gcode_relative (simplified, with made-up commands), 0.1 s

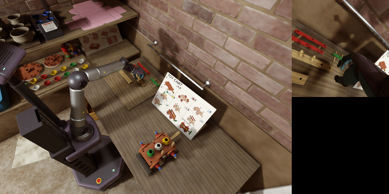R 627 134 936, 1 -1 -100, 98 -17 1, 26, tips 15 26 125, 24 67 126, 6 67 125, -10 40 66, -21 39 59. Base. Camera 169 -610 1865, 34 48 -81, 81 -58 -1

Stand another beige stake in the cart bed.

G91 G1 X8.2 Y21.1 Z-3.6 A0.0 B0.3 C0.0 S26.4
